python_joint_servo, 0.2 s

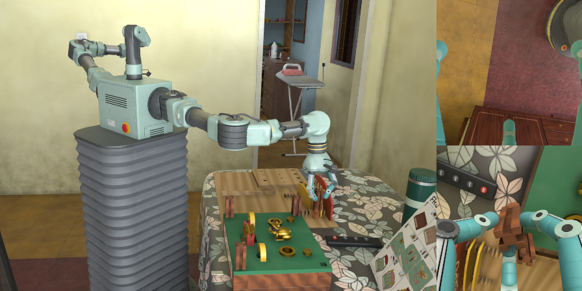R joints 97 107 -95 84 -132 107 2, 212 -738 191, 2 -11 -99, -51 85 -11, 28, tips 0 -23 146, 18 10 146, -19 11 146. L joints -5 115 5 103 -97 102 -107, 360 502 339, 0 0 -100, 0 -100 0, 142, tips 0 82 147, 71 -41 147, -71 -41 147. Torso joints 369. Base. Camera -886 -1298 737, 70 65 -30, 68 -73 1
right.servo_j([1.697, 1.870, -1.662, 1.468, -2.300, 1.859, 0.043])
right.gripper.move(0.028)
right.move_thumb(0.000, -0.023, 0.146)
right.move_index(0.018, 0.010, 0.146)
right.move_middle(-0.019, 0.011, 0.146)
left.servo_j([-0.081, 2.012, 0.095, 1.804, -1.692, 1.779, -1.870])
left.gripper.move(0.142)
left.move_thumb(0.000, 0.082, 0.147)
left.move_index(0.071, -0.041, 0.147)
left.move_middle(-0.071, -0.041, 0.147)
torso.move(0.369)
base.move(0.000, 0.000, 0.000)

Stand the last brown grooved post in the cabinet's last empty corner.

right.servo_j([1.676, 1.937, -1.627, 1.287, -2.302, 1.858, -0.022])
right.gripper.move(0.013)
right.move_thumb(0.000, -0.008, 0.139)
right.move_index(0.002, 0.001, 0.136)
right.move_middle(-0.003, 0.000, 0.137)
left.servo_j([-0.082, 2.012, 0.095, 1.804, -1.692, 1.778, -1.869])
